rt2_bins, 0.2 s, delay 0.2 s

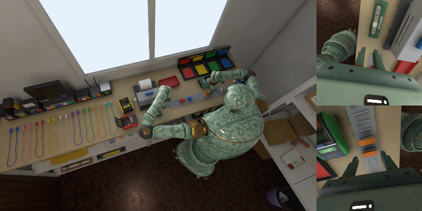R 430 -108 912, -1 -1 -100, -100 4 1, 66. L 373 348 997, -1 0 -100, 100 -3 -1, 23. Base. Camera -102 591 2043, 42 -18 -89, -33 -94 3

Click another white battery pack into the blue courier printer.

0 128 130 125 128 128 128 103 128 128 128 128 128 128 202 128 128 128
